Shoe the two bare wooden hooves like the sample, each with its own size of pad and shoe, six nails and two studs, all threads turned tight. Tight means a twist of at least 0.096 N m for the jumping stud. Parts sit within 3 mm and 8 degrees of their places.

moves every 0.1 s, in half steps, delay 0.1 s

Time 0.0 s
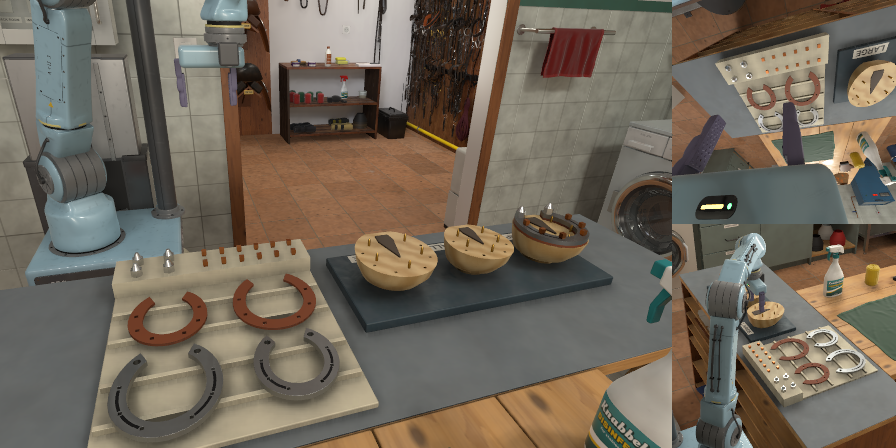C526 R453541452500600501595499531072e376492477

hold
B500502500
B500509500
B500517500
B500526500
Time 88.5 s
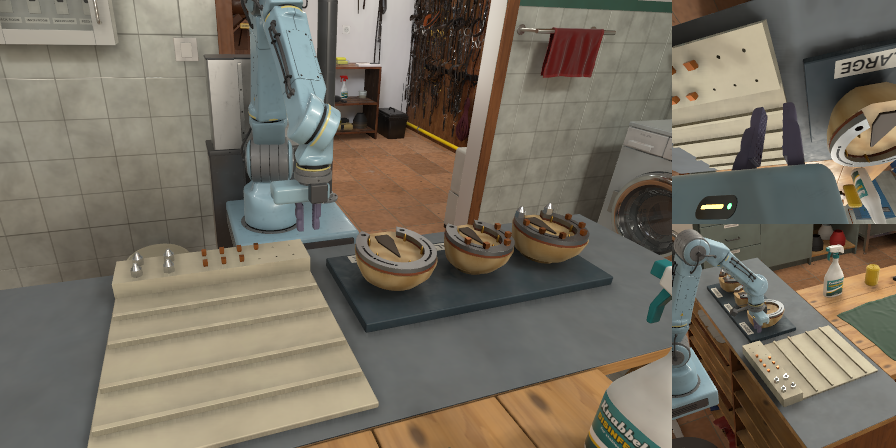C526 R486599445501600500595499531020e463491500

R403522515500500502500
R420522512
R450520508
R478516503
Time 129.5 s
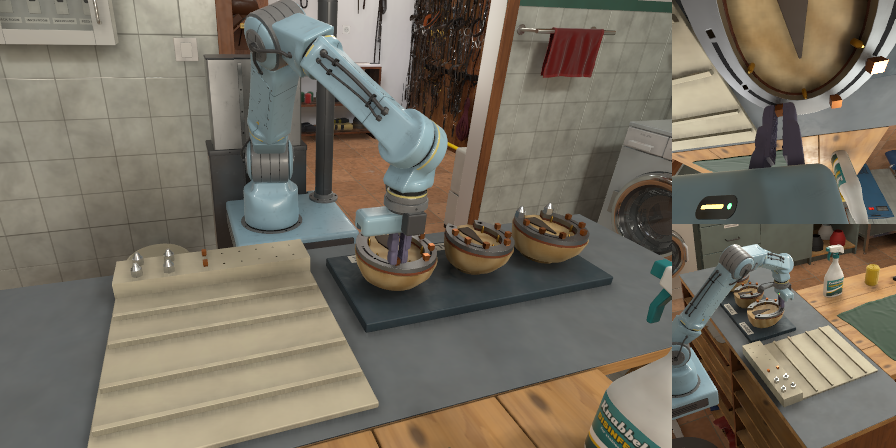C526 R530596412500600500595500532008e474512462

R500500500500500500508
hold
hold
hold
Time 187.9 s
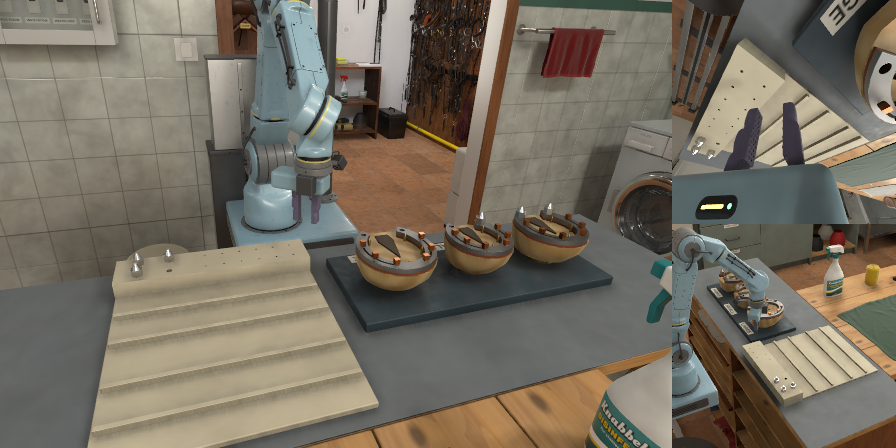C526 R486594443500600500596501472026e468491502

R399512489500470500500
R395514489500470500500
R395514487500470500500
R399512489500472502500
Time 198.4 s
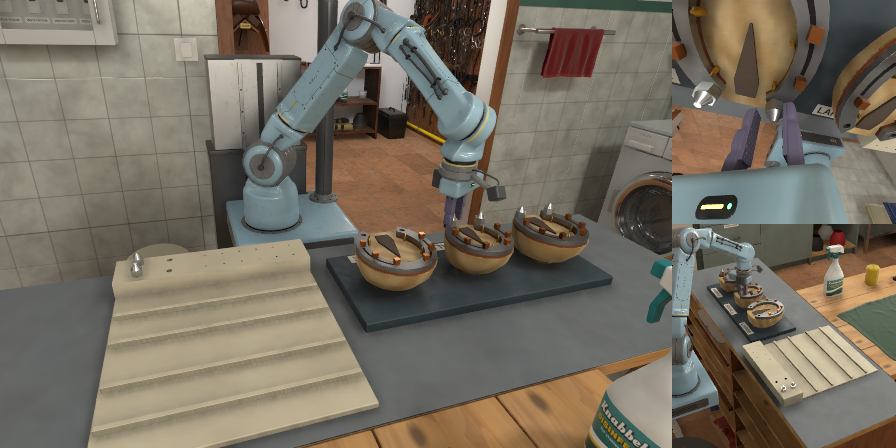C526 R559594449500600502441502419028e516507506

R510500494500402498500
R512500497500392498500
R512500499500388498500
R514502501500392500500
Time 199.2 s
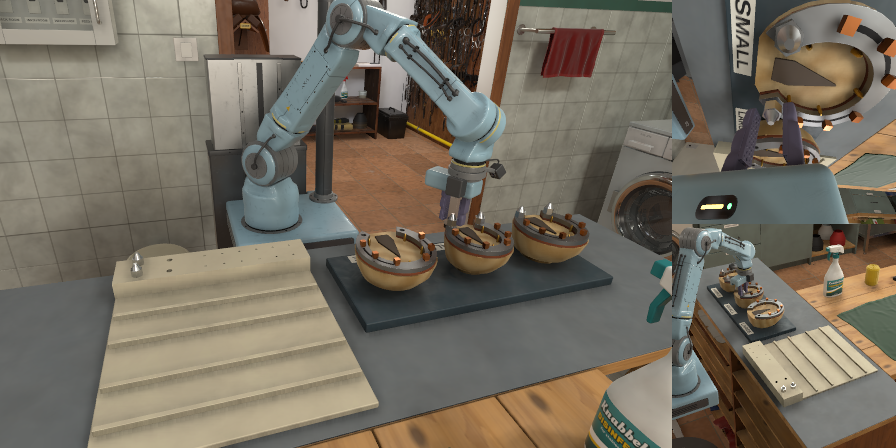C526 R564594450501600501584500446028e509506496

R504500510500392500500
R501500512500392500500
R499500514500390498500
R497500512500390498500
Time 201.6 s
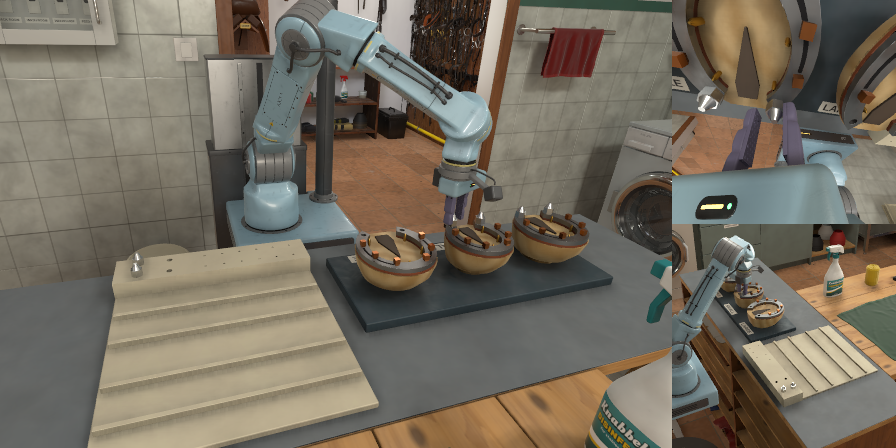C526 R559594450500600501427501431018e487510469

hold
hold
hold
hold
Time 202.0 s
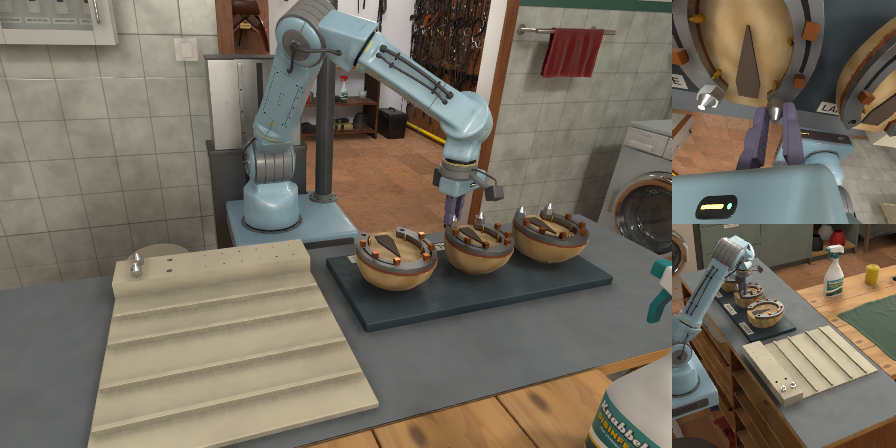C526 R559594450500600502427501431017e487510469

hold
R500504500500524500500
R498506502500550500500
R498508504500574500500
R498508506502594502500
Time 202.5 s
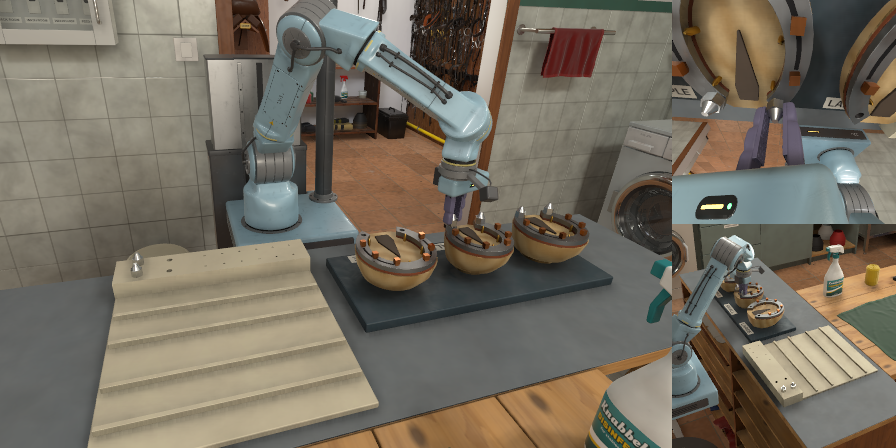C526 R559594450501600501412501452017e488509471

R498510506502604502500
R500510506500606502500
R502510506500606502500
R502510506500608502500
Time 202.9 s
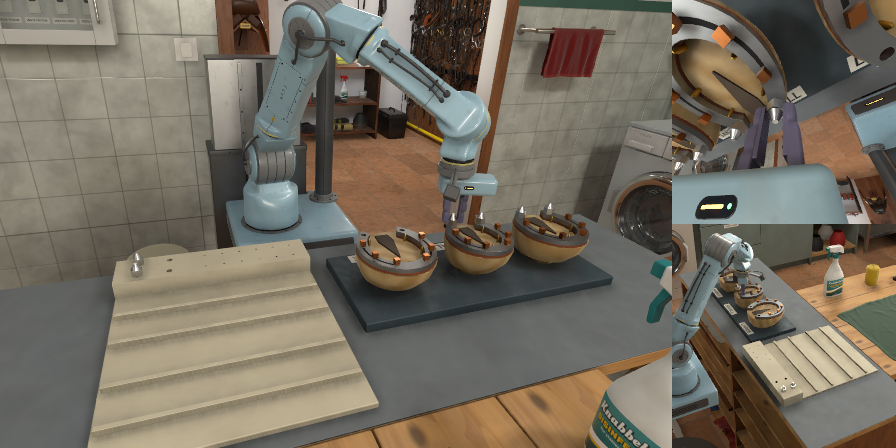C526 R559594452501600502404501528017e491506477

R504510506502610504500
R504510504502610504500
R504510504502610504500
R506510502500610502500
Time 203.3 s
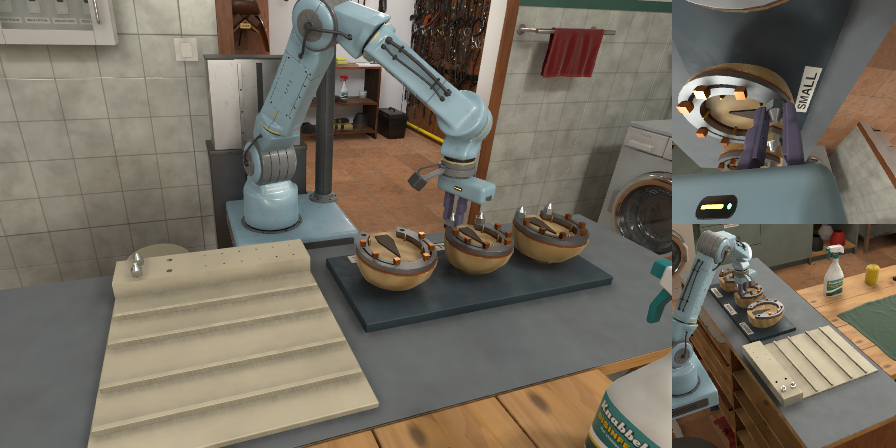C526 R560594453501600501455499589017e495505483

R506510500502614504500
R506510500502610504500
R504510498502612504500
R504510496502612502500
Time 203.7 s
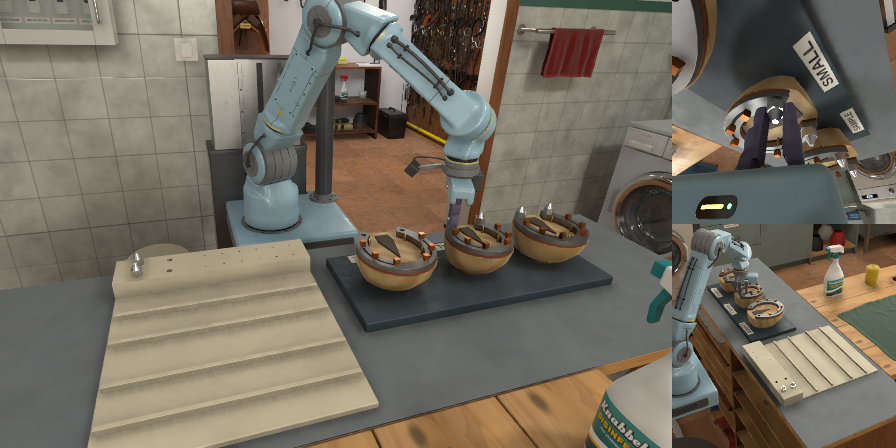C526 R562594453501600501536499593017e500505488

R504510496502612502500
R502510494502612502500
R500510494502610502500
R500510494502614502500
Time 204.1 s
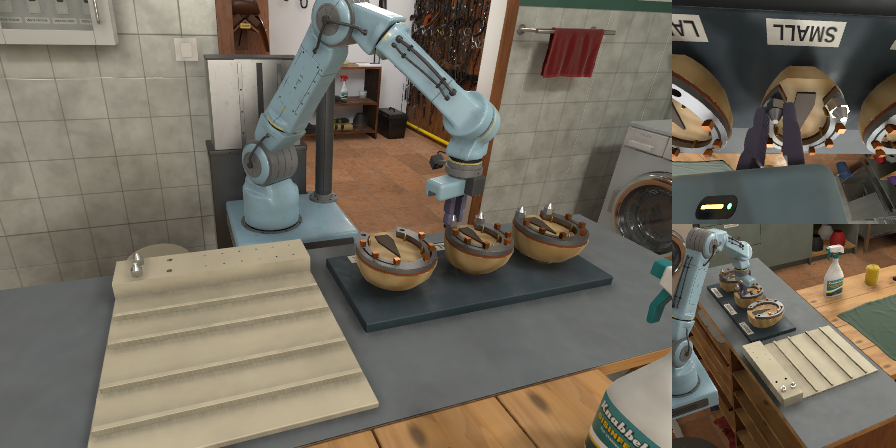C526 R563594452501600501593498536017e504505492

R498510494502612502500
R496510494502612502500
R496510494502610502500
R494510496502612502500
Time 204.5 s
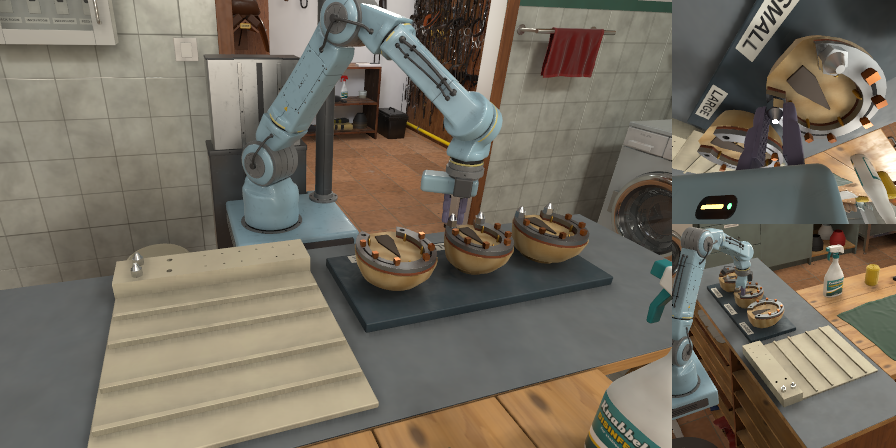C526 R563595450501600501589499455017e508506496

R492510496502612502500
R492510498502610502500
R492508500502610502500
R492508500500610502500
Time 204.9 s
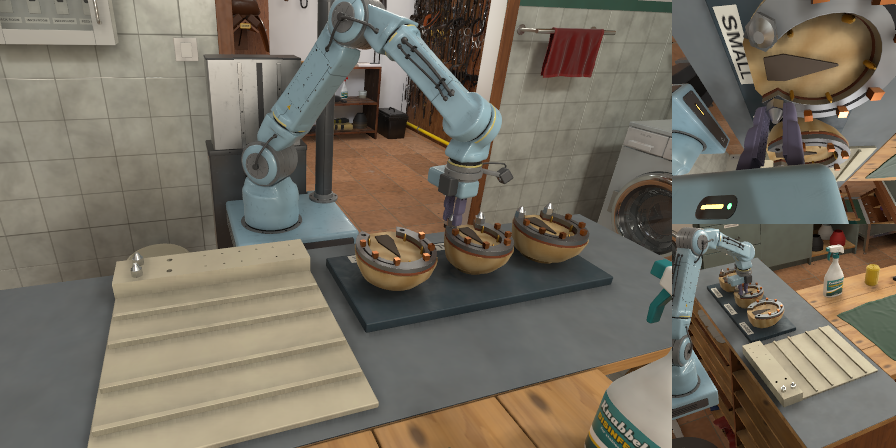C526 R562595449501600501526501404017e512506501

R492508502500612502500
R492506504500610502500
R494504504500592502500e513504519
R494504504500568502500
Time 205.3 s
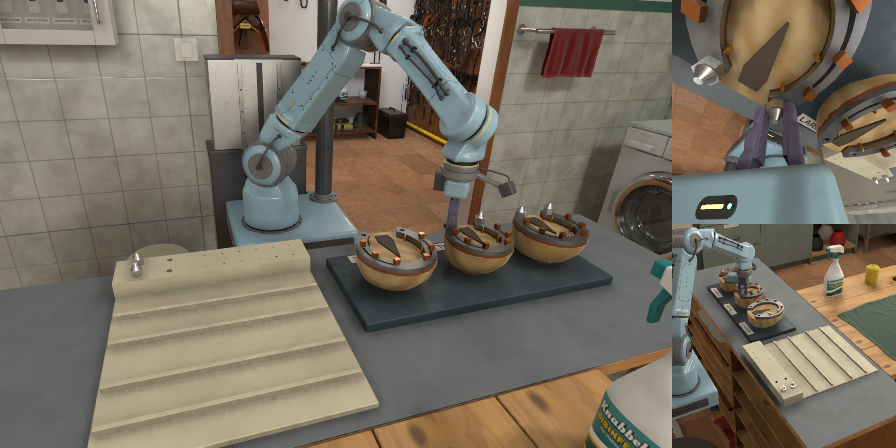C526 R560595449501600501448502415017e516507506

R496502502500540500500
hold
hold
hold
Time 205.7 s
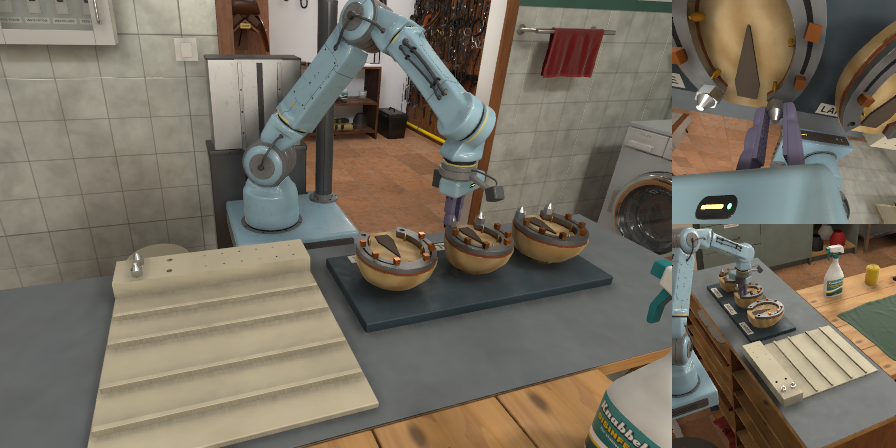C526 R560595450501600501429502430017e516507507

R500502500500500502511
hold
hold
hold
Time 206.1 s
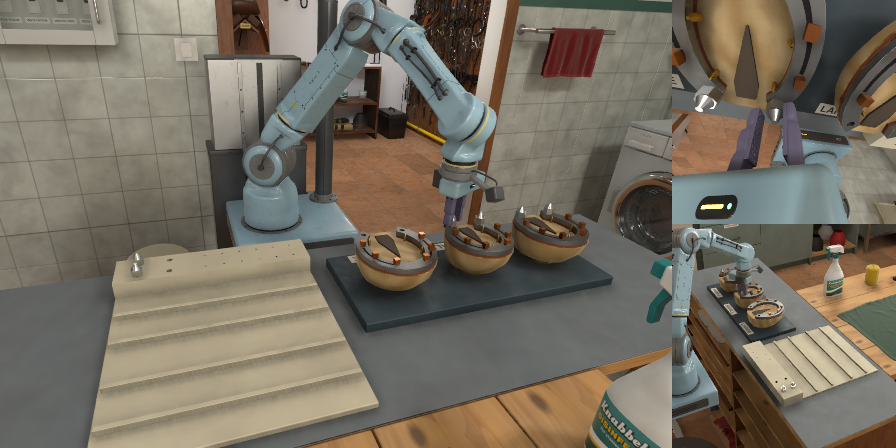C526 R559595450500600501429501430028e517508507

R500500500500492500500
R498500494500470500500
R500498490500444498500
R506498490502418498500
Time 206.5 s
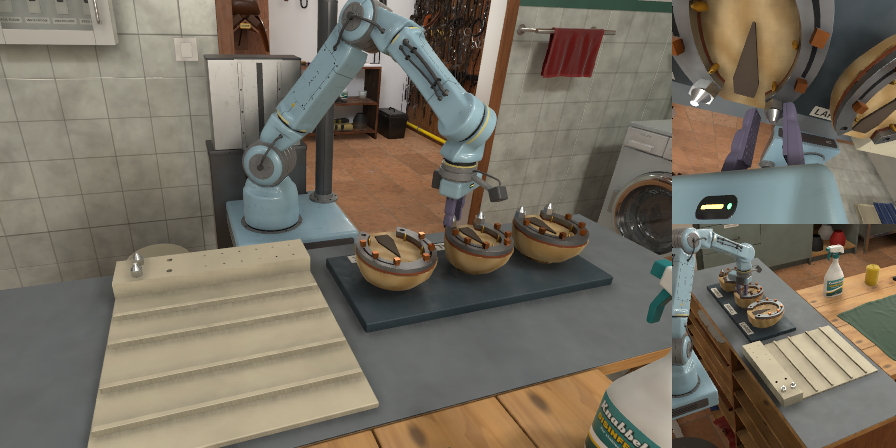C526 R559595449501600501447501416028e515507505

R510500496502398500500
R512502497500392500500
R512500499500392498500
R512500503500392498500
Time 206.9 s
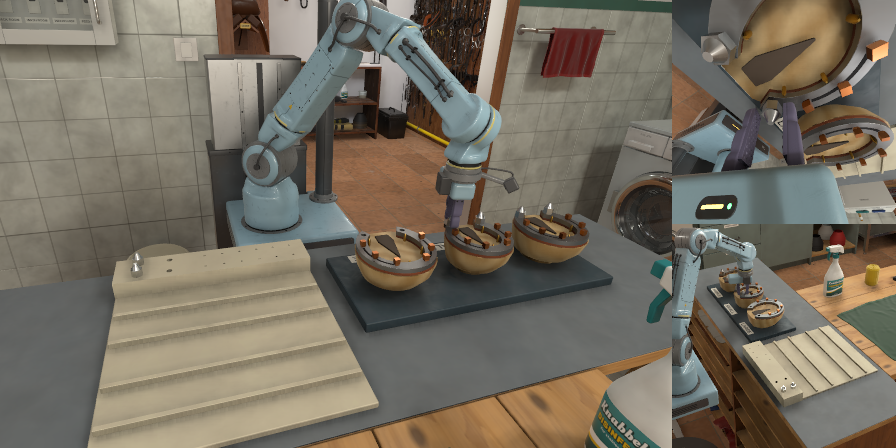C526 R562595448500600501523501403028e512507499

R512500507500390498500
R510500510500390500500
R508500508500392500500
R506500510500392500500
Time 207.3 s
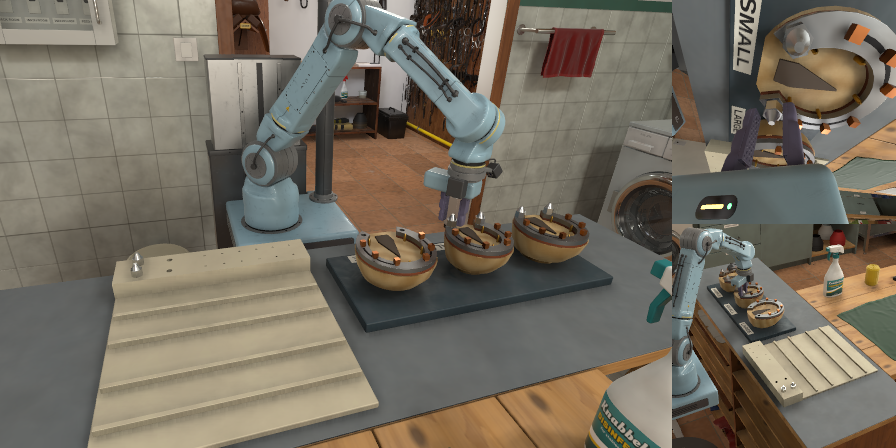C526 R564595450500600501588500453028e508506495

R503500512500392498500
R501500514502390498500
R499500512500390500500
R497500512500388500500
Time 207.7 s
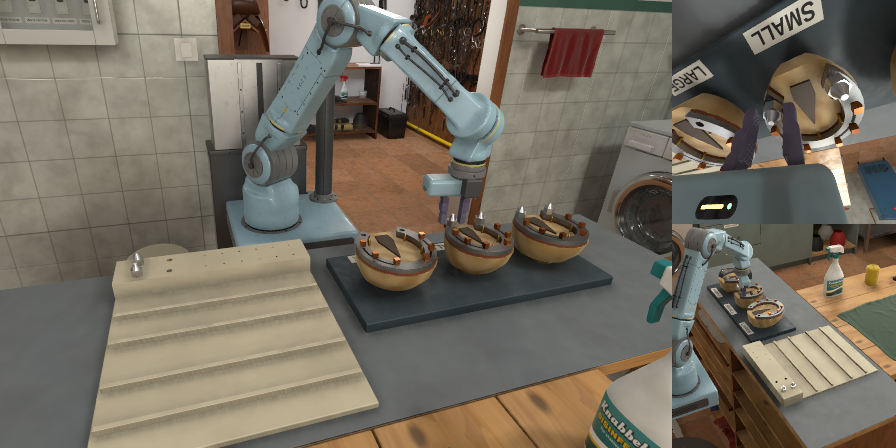C526 R564595452501600502594499534028e504505491

R493500512500392498500
R490500508500392498500
R490500506500390500500
R490500504500390500500
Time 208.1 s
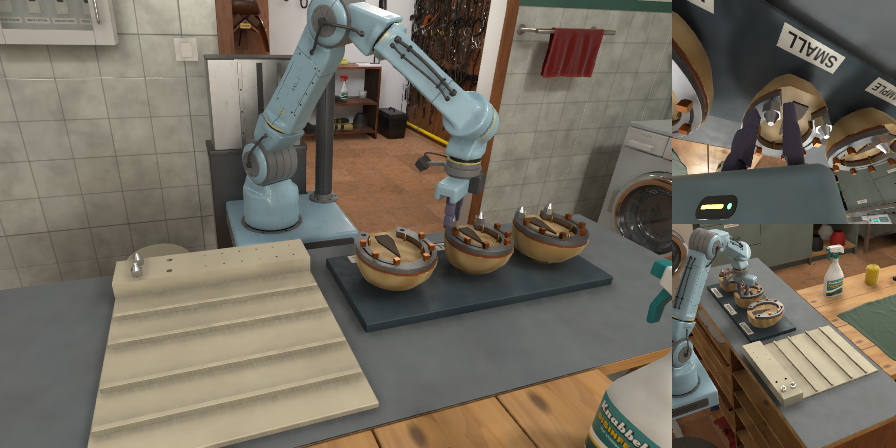C526 R562595454500600502538498592028e499505487

R488500503500390498500
R486500499500394498500
R488500497500396498500
R490500494500398498500
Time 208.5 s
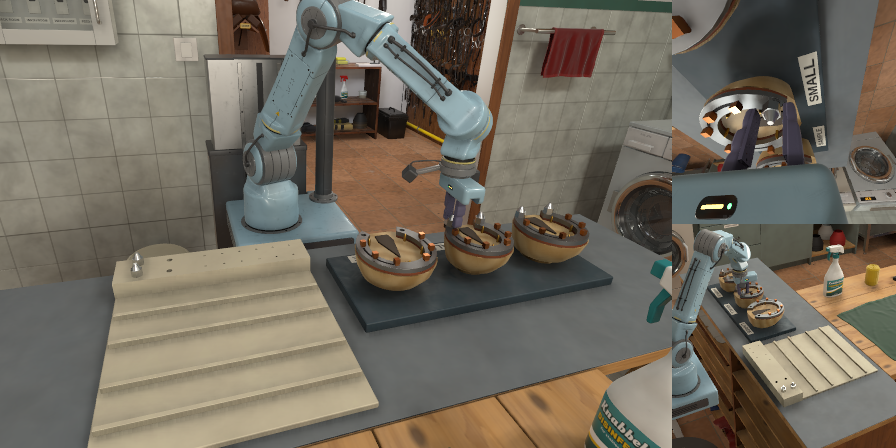C526 R560595454500600502459499591028e495505483

R490500492500396498500
R492502490500394498500
R494500490500398498500
R498500490500398500500
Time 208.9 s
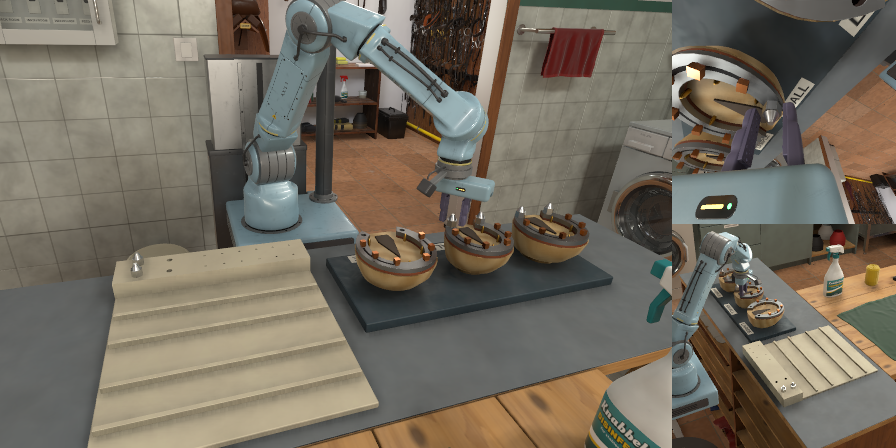C526 R558595452501600502406500534028e490506477

R499500488500394500500
R501500488500394498500
R503500488500396498500
R508500494500414498500
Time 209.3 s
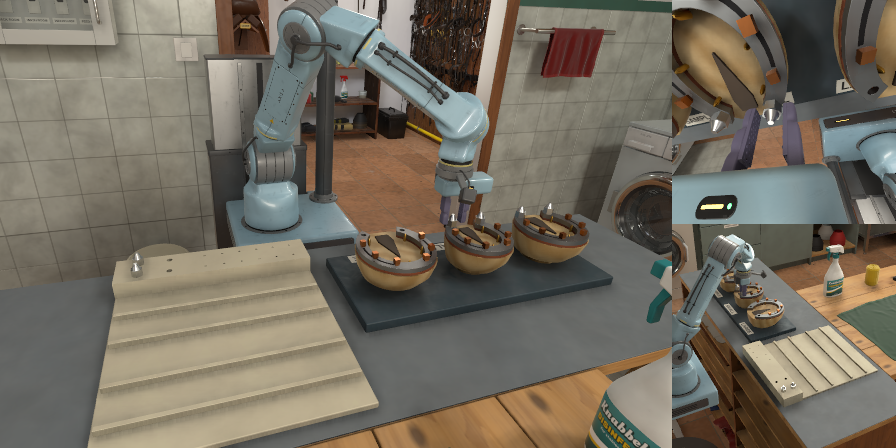C526 R558595450500600502410501457028e487509470

R510502500500434498472
R506500502500462500500
hold
R502500500500498500500
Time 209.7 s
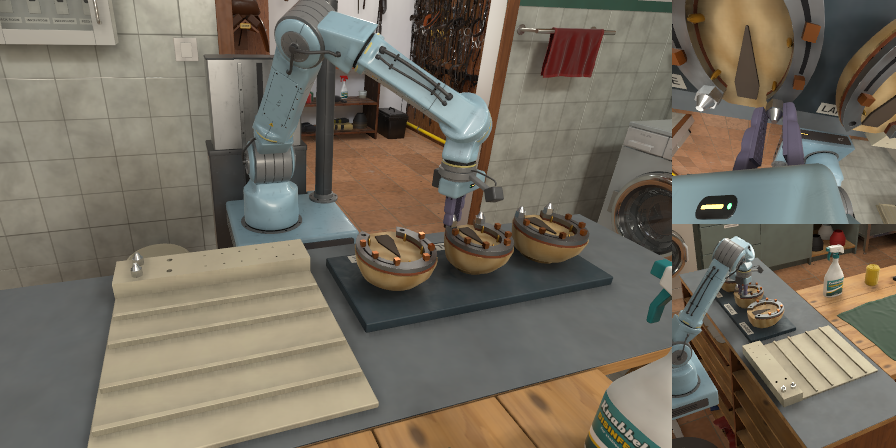C526 R559595450500600502428501430018e487511468

hold
hold
hold
hold
R500502500500524500500
